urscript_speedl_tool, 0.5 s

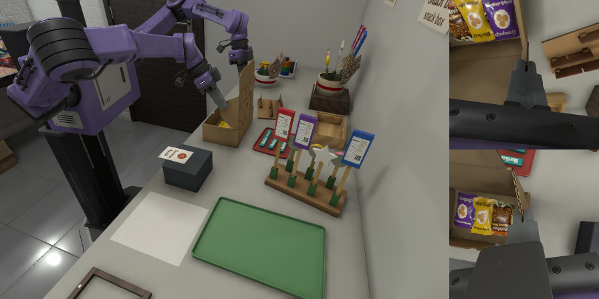R -1 351 727, 54 84 -4, -5 -2 -100, 2. L 87 344 935, 20 97 -14, 63 -2 78, 2. Base. Camera 523, 1 60 80, 100 -2 0

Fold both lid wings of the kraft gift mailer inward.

speedl(in_tool([-0.059, -0.034, 0.008, -0.29, 0.55, 0.37]), a=5) # right
rq_move(255) # right
speedl(in_tool([0.056, -0.031, 0.023, -0.15, -0.56, -0.45]), a=5) # left
rq_move(255) # left
set_base([0.000, 0.000, 0.000])
